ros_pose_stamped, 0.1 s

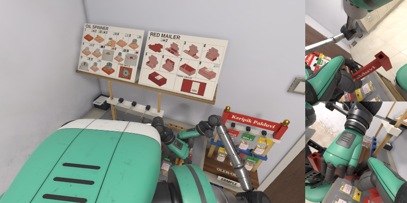R 315 -289 199, -29 17 -94, 49 87 0, 3, tips 15 35 124, 24 53 125, 6 52 125, -10 43 56, -22 42 51. L 257 -255 194, 3 -6 -100, 55 84 -3, 28, tips 15 -25 124, 24 -69 126, 7 -68 126, -10 -40 66, -21 -39 59. Base. Camera -133 -67 841, 80 -12 -59, -13 -99 3
right_pose: {position: {x: 0.3147, y: -0.2891, z: 0.1990}, orientation: {x: -0.252, y: -0.953, z: -0.046, w: 0.163}}
right_gripper: {position: 0.0025}
right_thumb: {thumb_x: 0.0152, thumb_y: 0.0351, thumb_z: 0.1241}
right_index: {index_x: 0.0238, index_y: 0.0533, index_z: 0.1252}
right_middle: {middle_x: 0.0057, middle_y: 0.0519, middle_z: 0.1248}
right_ring: {ring_x: -0.0103, ring_y: 0.0432, ring_z: 0.0559}
right_little: {little_x: -0.0222, little_y: 0.0422, little_z: 0.0507}
left_pose: {position: {x: 0.2572, y: -0.2553, z: 0.1945}, orientation: {x: 0.285, y: 0.958, z: -0.023, w: 0.025}}
left_gripper: {position: 0.0279}
left_thumb: {thumb_x: 0.0150, thumb_y: -0.0254, thumb_z: 0.1241}
left_index: {index_x: 0.0237, index_y: -0.0685, index_z: 0.1256}
left_middle: {middle_x: 0.0067, middle_y: -0.0680, middle_z: 0.1256}
left_ring: {ring_x: -0.0099, ring_y: -0.0400, ring_z: 0.0658}
left_little: {little_x: -0.0210, little_y: -0.0392, little_z: 0.0595}
base: {forward: 0.0000, left: 0.0000, turn_left: 0.000}

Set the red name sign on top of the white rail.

right_pose: {position: {x: 0.3147, y: -0.2889, z: 0.1991}, orientation: {x: -0.252, y: -0.953, z: -0.046, w: 0.164}}
right_gripper: {position: 0.0000}
right_thumb: {thumb_x: 0.0163, thumb_y: 0.0561, thumb_z: 0.1161}
right_index: {index_x: 0.0215, index_y: 0.0435, index_z: 0.1212}
right_middle: {middle_x: 0.0051, middle_y: 0.0405, middle_z: 0.1187}
right_ring: {ring_x: -0.0106, ring_y: 0.0427, ring_z: 0.0557}
right_little: {little_x: -0.0217, little_y: 0.0418, little_z: 0.0510}
left_pose: {position: {x: 0.2568, y: -0.2548, z: 0.1950}, orientation: {x: 0.285, y: 0.958, z: -0.023, w: 0.025}}
left_gripper: {position: 0.0217}
left_thumb: {thumb_x: 0.0150, thumb_y: -0.0284, thumb_z: 0.1251}
left_index: {index_x: 0.0237, index_y: -0.0635, index_z: 0.1256}
left_middle: {middle_x: 0.0067, middle_y: -0.0630, middle_z: 0.1256}
left_ring: {ring_x: -0.0100, ring_y: -0.0401, ring_z: 0.0652}
left_little: {little_x: -0.0207, little_y: -0.0392, little_z: 0.0596}
base: {forward: -0.0001, left: 0.0001, turn_left: 0.000}
